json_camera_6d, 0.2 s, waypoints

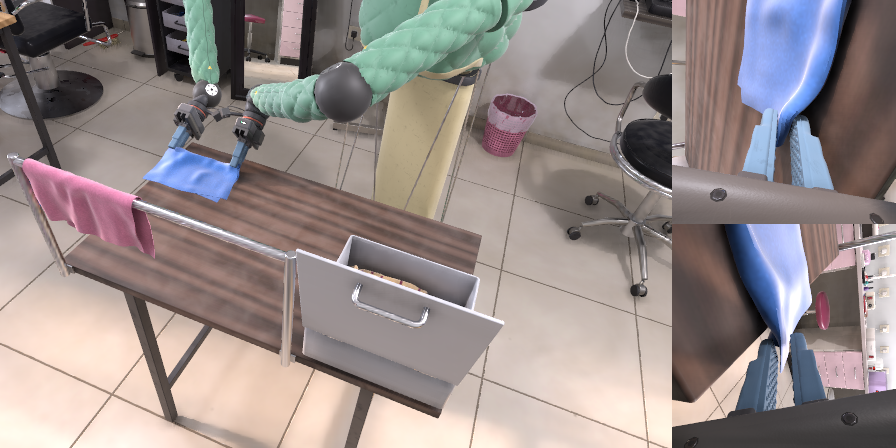R -476 -227 1436, -36 85 -39, -5 -43 -90, 13. L -286 -170 1388, -34 93 -16, 13 21 97, 13. Camera 1653, 10 -72 -69
{"right": {"position": [-0.476, -0.227, 1.436], "rotation": [0.931, 0.306, -0.197, -0.048, -0.433, -0.900], "gripper": 0.013}, "left": {"position": [-0.286, -0.170, 1.388], "rotation": [-0.933, -0.307, 0.187, 0.126, 0.209, 0.970], "gripper": 0.013}}

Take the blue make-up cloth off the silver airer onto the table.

{"right": {"position": [-0.472, -0.234, 1.439], "rotation": [0.931, 0.308, -0.195, -0.046, -0.433, -0.900], "gripper": 0.013}, "left": {"position": [-0.281, -0.183, 1.392], "rotation": [-0.933, -0.308, 0.186, 0.124, 0.210, 0.970], "gripper": 0.013}}
